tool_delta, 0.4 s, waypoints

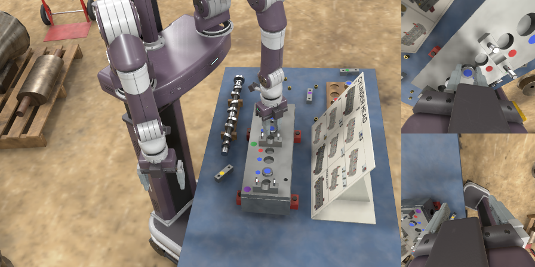R -220 965 803, 0 100 -1, -100 0 6, 94. L 119 1063 1095, 0 100 0, -89 0 -45, 32. Base. Camera 1196, -8 69 72, 99 12 0

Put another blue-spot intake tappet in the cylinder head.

R500500500 L500500501500500500515 B500500500
